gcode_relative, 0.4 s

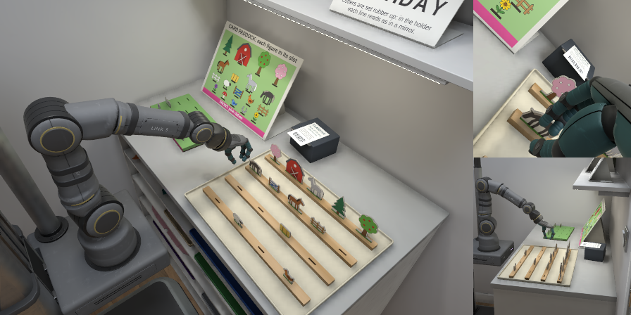R 465 -31 90, 9 -1 -100, 99 -6 9, 16, tips 13 25 105, 18 53 106, 3 53 105. Base. Camera 37 -617 769, 43 59 -68, 80 -59 -1

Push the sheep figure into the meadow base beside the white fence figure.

G91 G1 X-59.1 Y-76.4 Z-8.1 A0.1 B0.1 C1.8 S15.5
